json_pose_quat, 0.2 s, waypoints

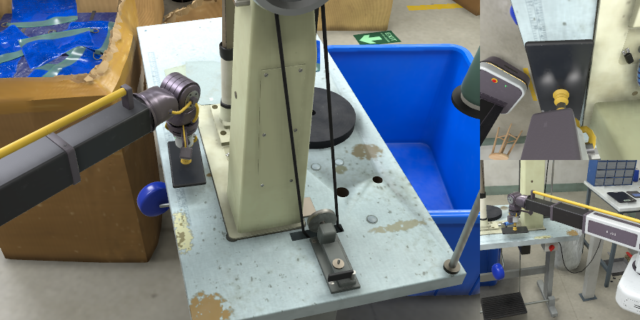R 844 -149 799, 0 0 -100, 81 -59 0, 0. Camera 110 -756 1690, 62 39 -69, 53 -85 0
{"arm": {"position": [0.844, -0.149, 0.799], "rotation": [0.001, -0.891, -0.453, 0.000], "gripper": 0.000}}

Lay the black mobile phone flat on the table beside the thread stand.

{"arm": {"position": [0.837, -0.155, 0.801]}}
